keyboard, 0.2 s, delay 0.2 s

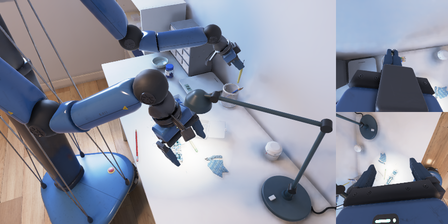R 52 520 379, 40 92 -2, -68 28 -67, 94. L 322 608 889, 68 73 11, 8 7 -99, 6. Camera 1591, 0 71 70, 100 0 0

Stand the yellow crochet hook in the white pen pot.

L> a1 f31 w3 x6
